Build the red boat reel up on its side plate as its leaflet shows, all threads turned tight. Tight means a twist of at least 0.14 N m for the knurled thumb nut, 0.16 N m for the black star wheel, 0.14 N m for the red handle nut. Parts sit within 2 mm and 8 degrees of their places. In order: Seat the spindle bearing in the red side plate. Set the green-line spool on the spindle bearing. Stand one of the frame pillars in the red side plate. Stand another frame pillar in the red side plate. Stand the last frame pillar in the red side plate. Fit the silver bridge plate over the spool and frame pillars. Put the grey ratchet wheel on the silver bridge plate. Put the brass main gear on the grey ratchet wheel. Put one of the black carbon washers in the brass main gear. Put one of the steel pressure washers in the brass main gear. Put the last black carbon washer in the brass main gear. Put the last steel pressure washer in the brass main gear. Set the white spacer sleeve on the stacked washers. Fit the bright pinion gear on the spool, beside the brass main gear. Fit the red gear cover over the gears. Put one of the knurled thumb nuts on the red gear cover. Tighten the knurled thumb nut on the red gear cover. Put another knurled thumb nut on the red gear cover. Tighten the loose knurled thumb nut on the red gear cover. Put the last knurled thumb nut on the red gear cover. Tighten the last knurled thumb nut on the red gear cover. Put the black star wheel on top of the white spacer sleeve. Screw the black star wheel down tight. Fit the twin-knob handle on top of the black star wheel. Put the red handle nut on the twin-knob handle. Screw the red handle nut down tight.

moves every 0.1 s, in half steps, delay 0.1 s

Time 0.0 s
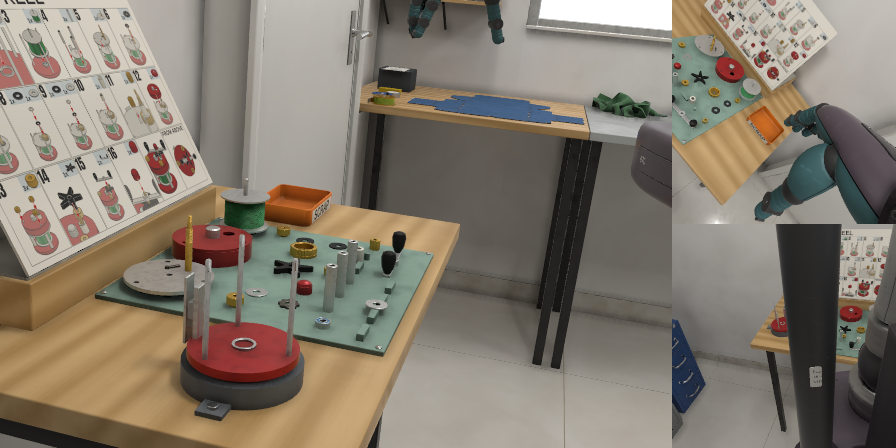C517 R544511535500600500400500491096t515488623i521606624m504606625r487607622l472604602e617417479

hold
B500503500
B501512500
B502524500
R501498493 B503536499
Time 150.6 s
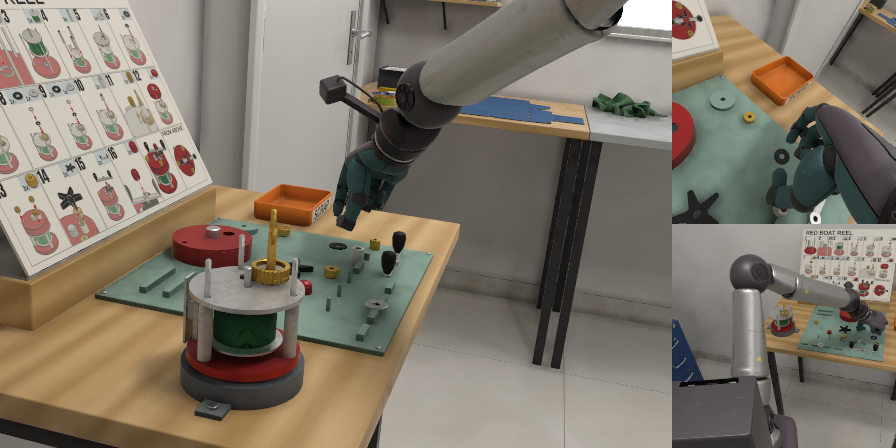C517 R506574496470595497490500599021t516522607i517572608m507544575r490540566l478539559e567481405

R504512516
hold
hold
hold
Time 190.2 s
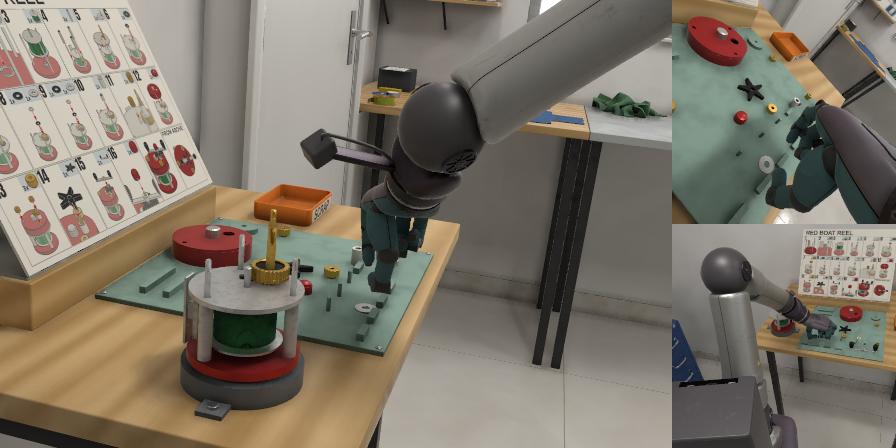C517 R516574448496599511491489599021t517522607i517572607m506543574r490541566l479539560e588469397

R504510504
R503504503
hold
hold
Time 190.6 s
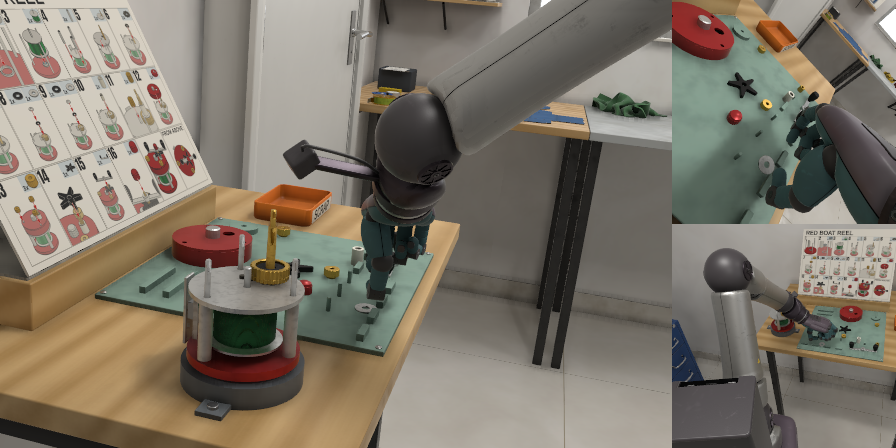C517 R516576449500599512500488599021t517522607i517572607m506543574r490541566l479539560e584471396

hold
hold
hold
R503498503
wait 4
R513506510
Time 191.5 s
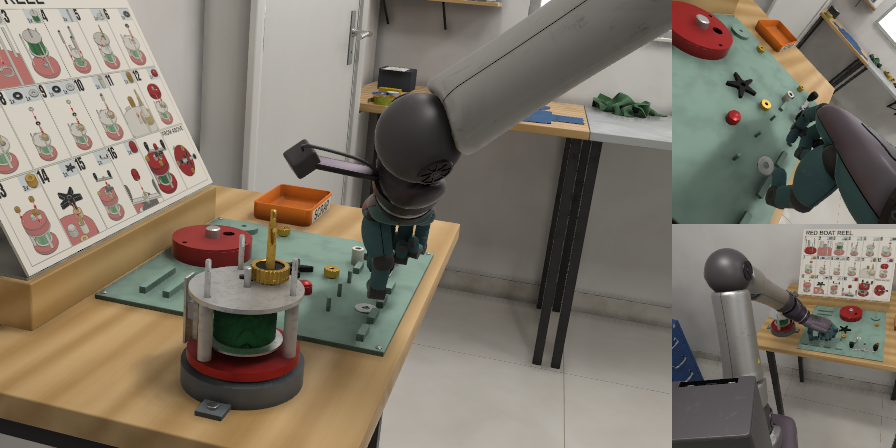C517 R516576449500599512501488599021t517522607i517572607m506543574r490541566l479539560e584471396

R524512518501498499500
R530516521
R527518519
R518520513500498500500
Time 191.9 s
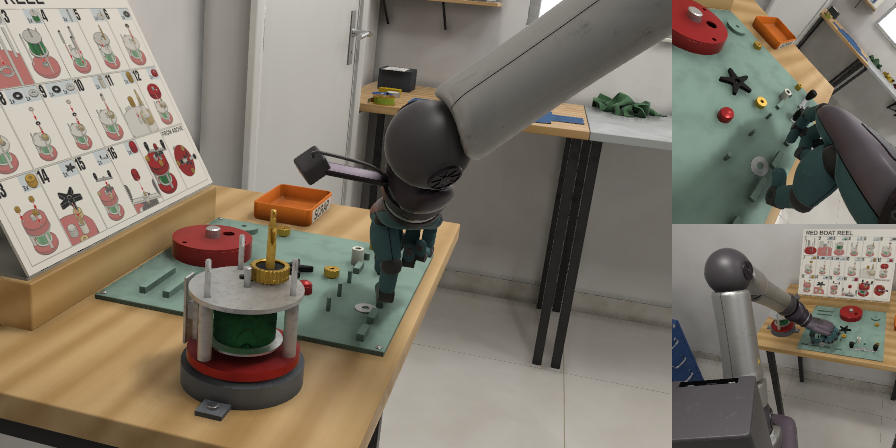C517 R519577452500599512500488599021t517522607i517572607m506543574r490541566l479539560e584471396

R510520507
R499516504
R490508504
R484502504
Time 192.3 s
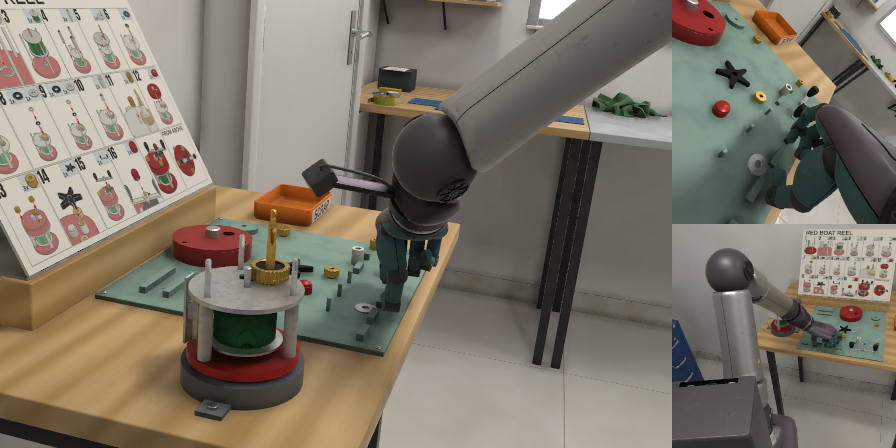C517 R520580453500599512499488599021t517522607i517572607m506543574r490541566l479539560e583471396

R483500506
R486502506
R487504504
R490504504
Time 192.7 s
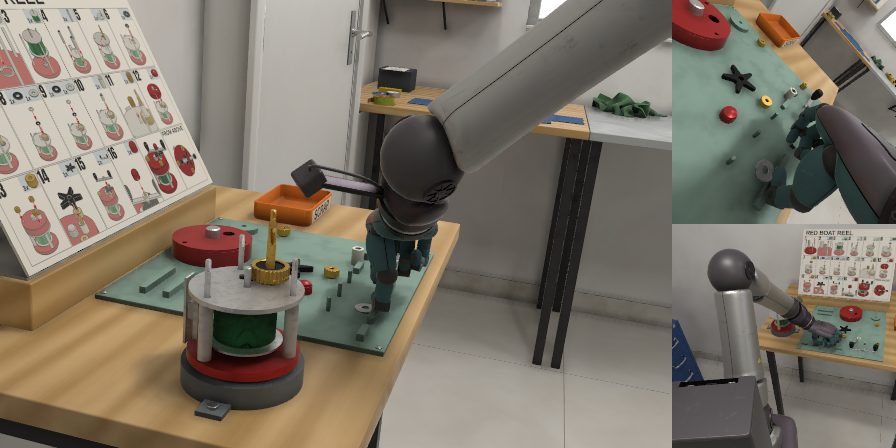C517 R518581453500599512499488599021t517522607i517572607m506543574r490541566l479539560e581472397

R492502503
R496494501
R497486500t500499500
R497480489
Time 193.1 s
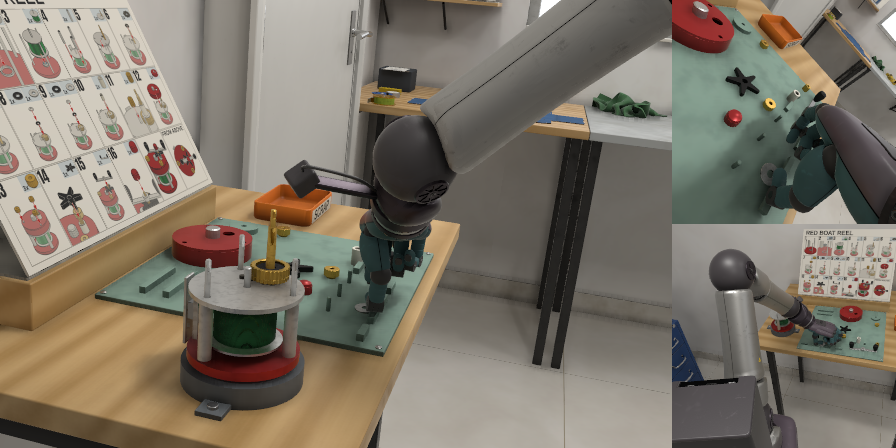C517 R516581454500599512499488599021t517522607i517572607m506543574r490541566l479539560e580473397

R494480475
R493484467
R493488467e507496499
hold
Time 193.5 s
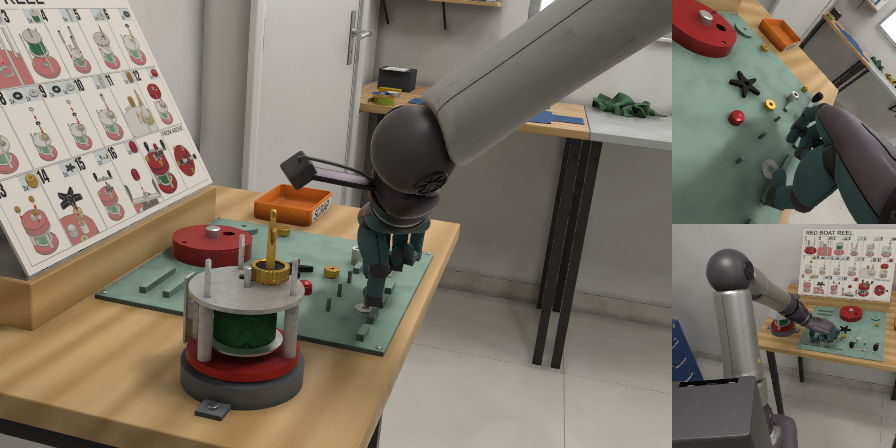C517 R515578450500599512499488599021t517521607i517572607m506543574r490541566l479539560e581472396

hold
hold
R501498499
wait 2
R503492500499494501500
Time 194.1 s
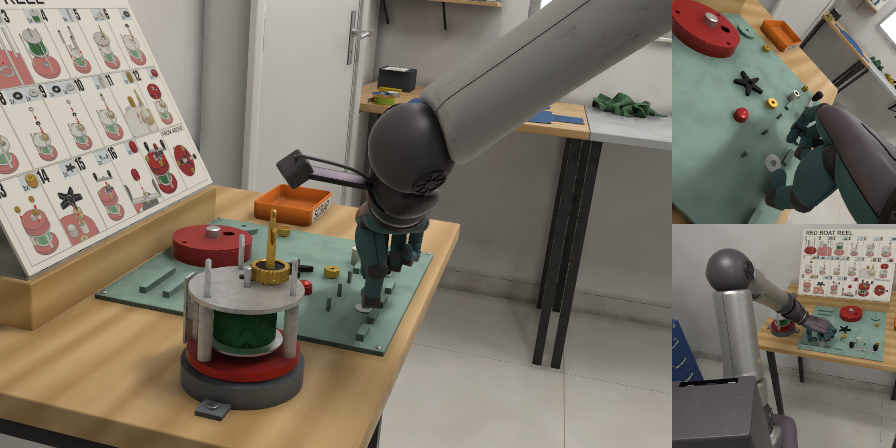C517 R515578448500599512499488599021t517521607i517572607m506543574r490541566l479539560e582472396

R503486500499488501500
R503484500497476506500
R501488501496468507500
R504492501494460508500
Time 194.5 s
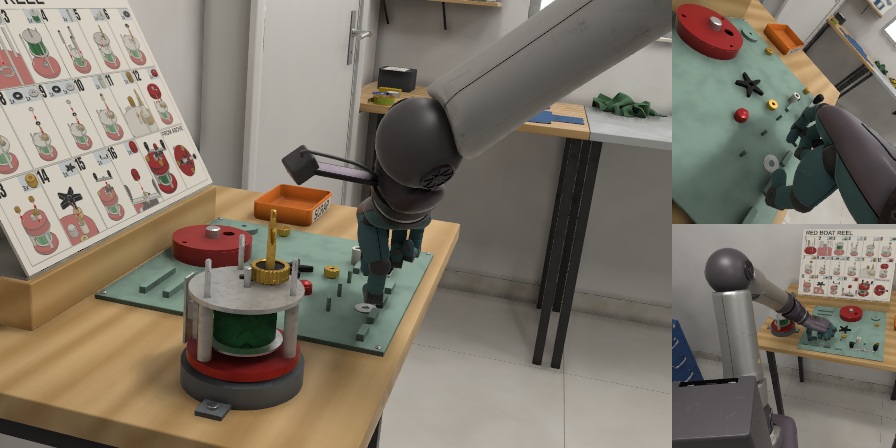C517 R515576448499599512494488599021t517521607i517572607m506543574r490541566l479539560e585470397

R503496503493454510500
R506498503493452510500
R504498501491452508500
R506498500491452508500
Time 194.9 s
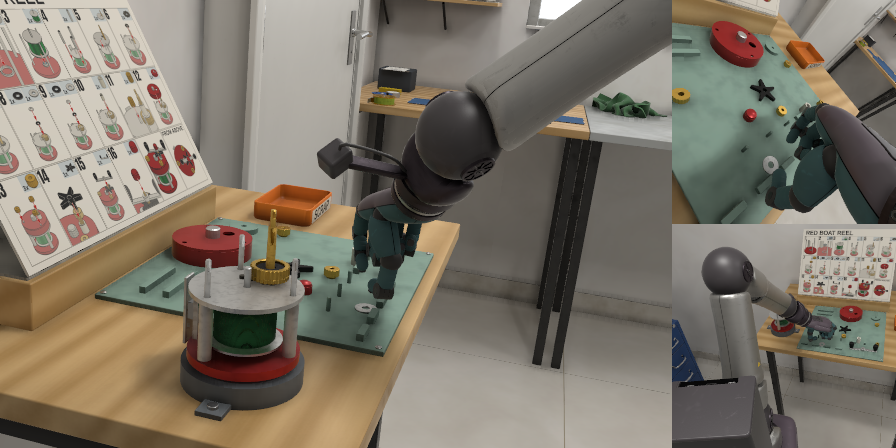C517 R515575448492599507472491596021t517521607i517572607m506543574r490541566l479539560e592468398

R504500501491452508500
R504502501490450507500
R504502501489450506500
R504500501489454506500
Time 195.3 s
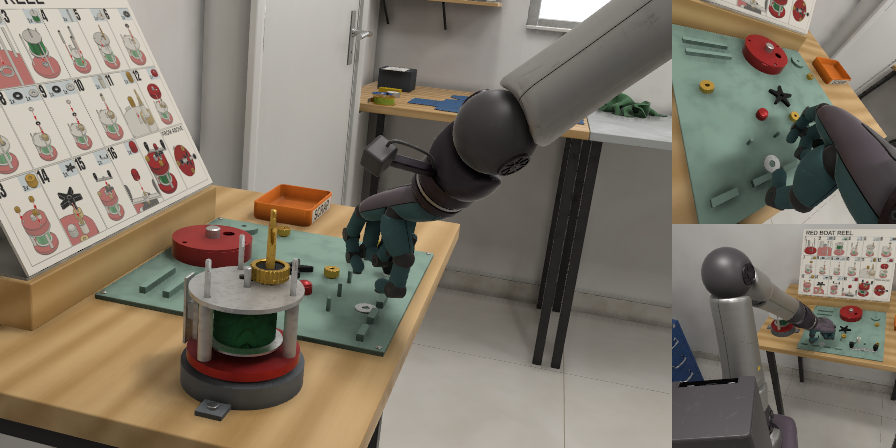C517 R515576448487599500449493586021t517521607i517572607m506543574r490541566l479539560e597466401

R503500503491460506500
R501498504491464506500
R501500504493468504500
R501500504493470504500
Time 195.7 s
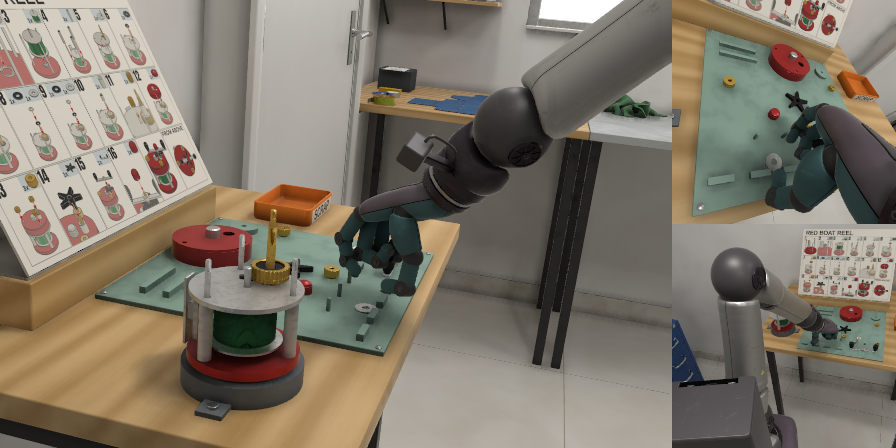C517 R515576448486599491431496572021t517521607i517572607m506543574r490541566l479539560e601465407

R500500503494470503500
R500500503493468501500e542516594
R501502501492464503500
R500500503492462503500
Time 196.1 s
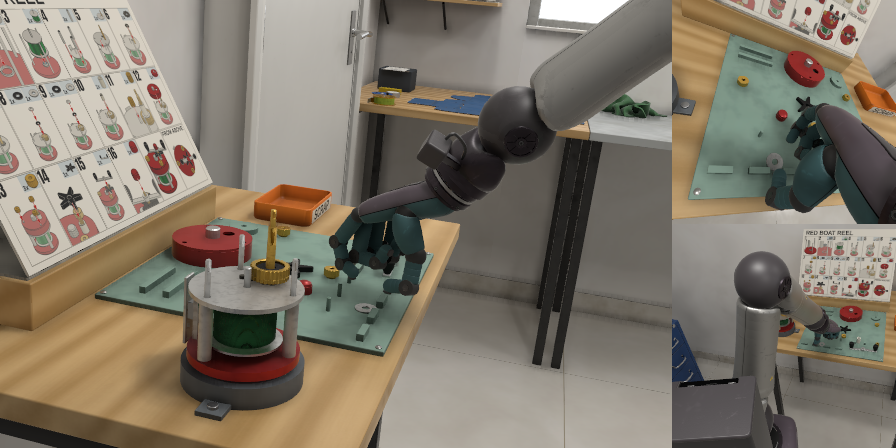C517 R515577448487598486420498560021t517521607i517572607m506543574r490541566l479539560e606466420

R500498503490462504500
R500496503492466503500
R500498503493474501500
R501500501496482501500
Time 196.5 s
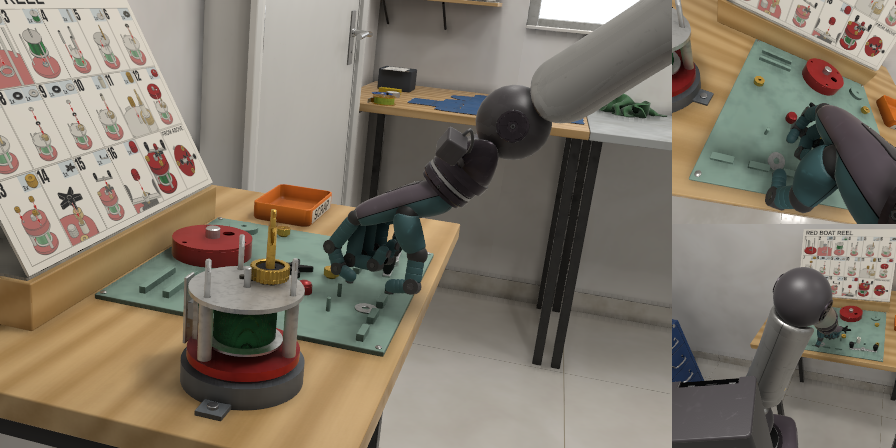C517 R515577448490597479410500544021t517521607i517572607m506543574r490541566l479539560e614472438

hold
hold
hold
hold
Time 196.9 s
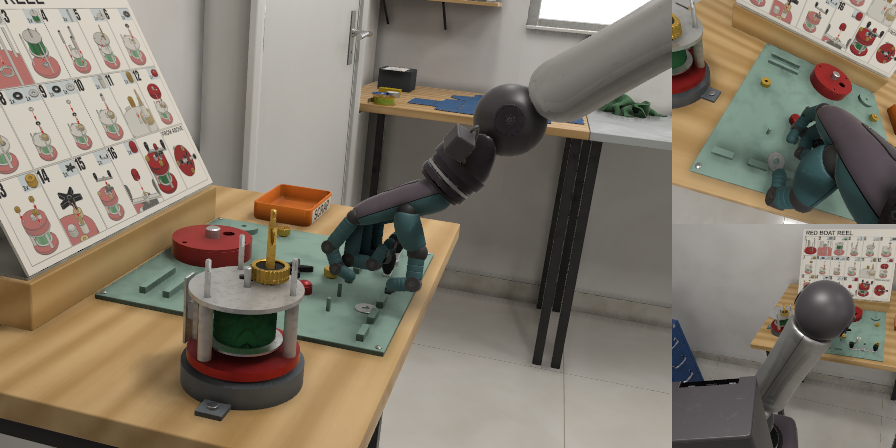C517 R515577448491597476407500537021t517521607i517572607m506543574r490541566l479539560e617475444

hold
hold
R501500499
R500500497
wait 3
R501516499
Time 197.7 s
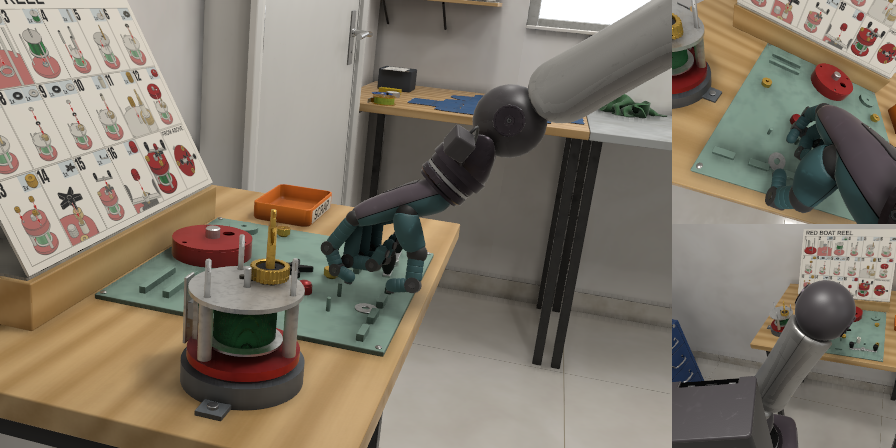C517 R515577448491597476407500536021t517521607i517572607m506543574r490541566l479539560e617475445

R500532500
R500540500497500500500
R500534500
R501522499
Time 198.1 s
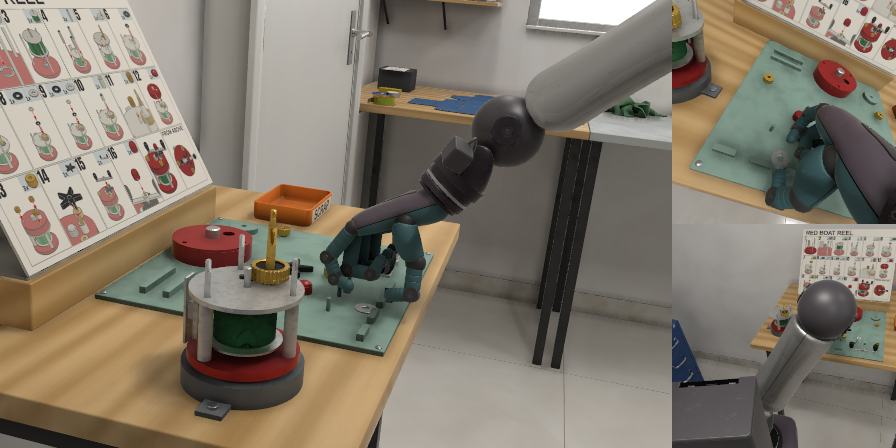C517 R515581448491597476407500536021t517521607i517572607m506543574r490541566l479539560e615476446

hold
R501506499
Rt500505500i500495500
hold
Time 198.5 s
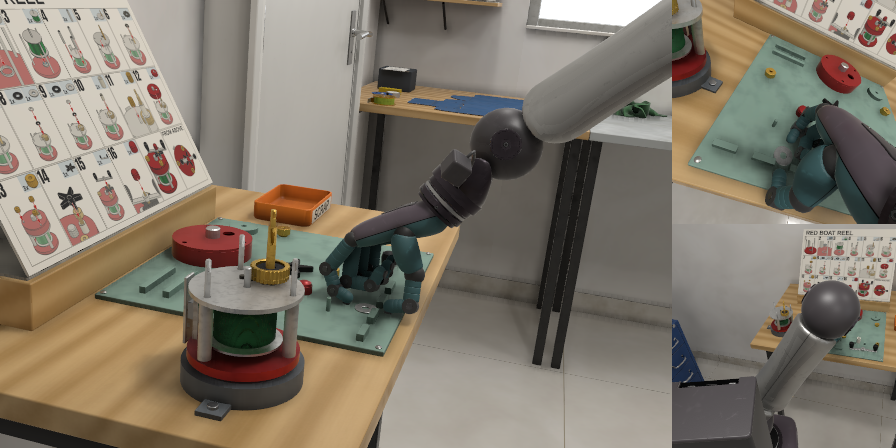C517 R515583448490596475407500537021t517521607i517572607m506543574r490541566l479539560e614477447

hold
Ri500495500
hold
Rt500502500i500495500
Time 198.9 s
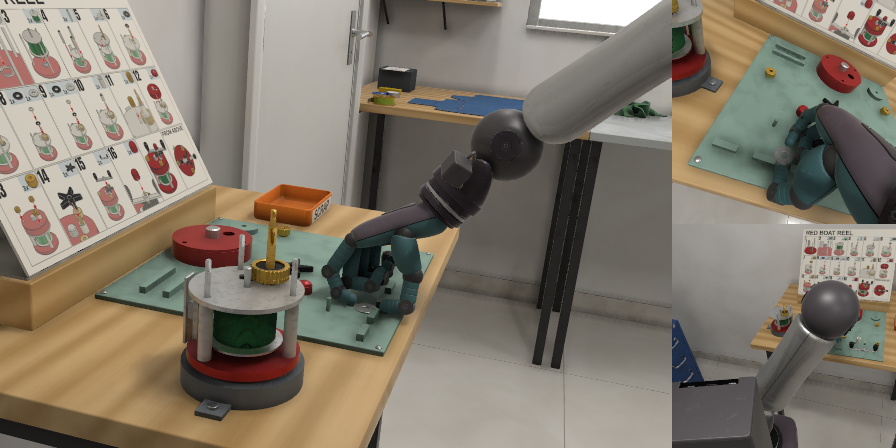C517 R515584448490596475407500537014t517526606i517567608m506543574r490541566l479539560e614477447

Rt500503500i500498500
Rt500503500i500500499
Rt500503500i500500499
Rt500503500
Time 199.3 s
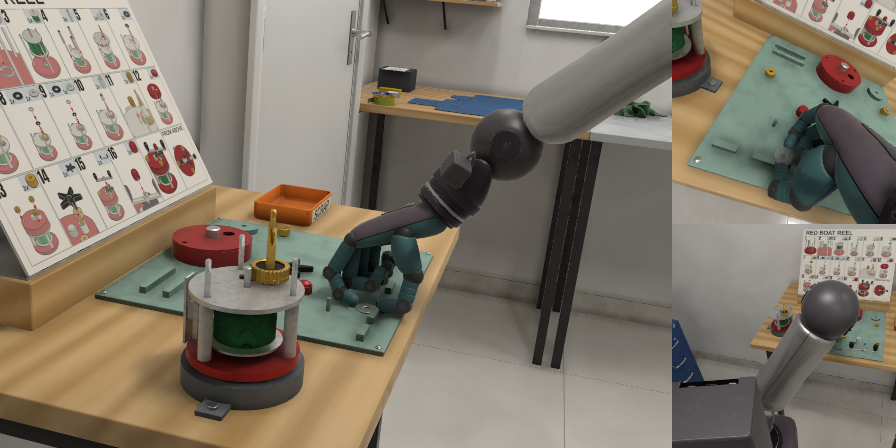C517 R515584448490596476407500537010t517529606i517565608m506543573r490541566l479539560e614477447

Rt500503500
Rt500500499i500498499m500501500
Rt501502499i501496499m500500498r500500497l500500497
Rm500500497
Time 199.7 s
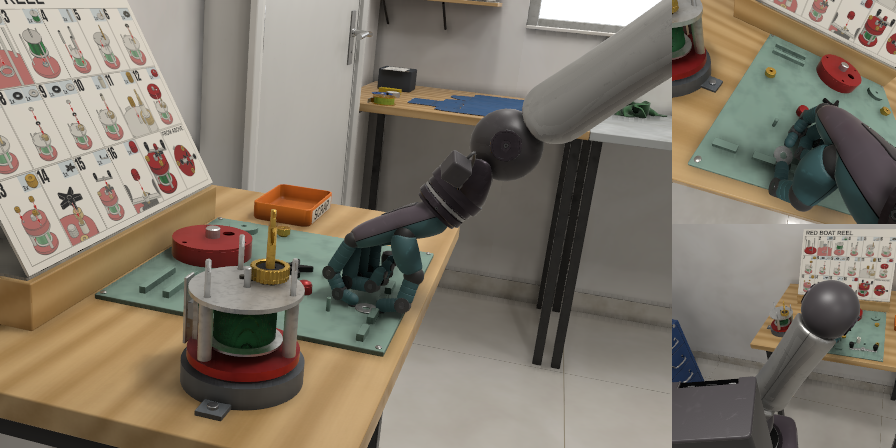C517 R515584448490596475407500537009t517530606i517566607m506543573r490541566l479539560e614477447

Ri501496499m500500497r500500497
Rt500504499m500500497r500500497l501500498
Rm500500497l501501498
Rm500500497r500500497l500501498
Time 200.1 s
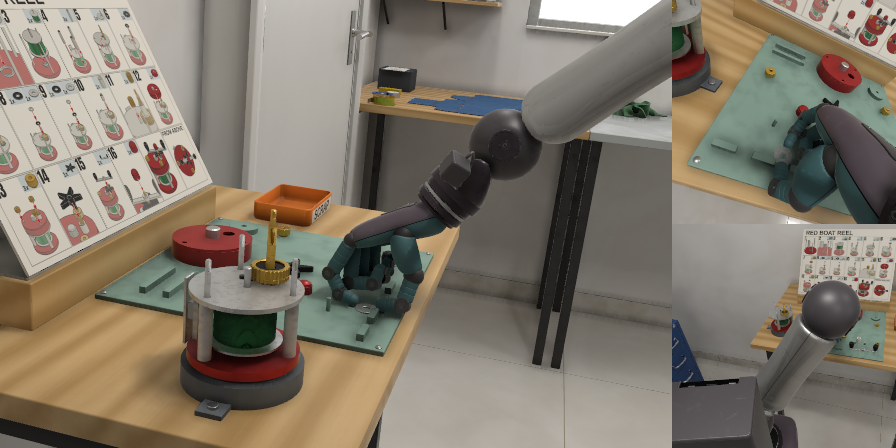C517 R515584448491596475407500537009t518530606i518565608m506543569r490541562l479540556e614477447

Rm500500497r500500497l500500498
Rl500500498
hold
Rm500501499r500501499l500501499
hold
R501500499
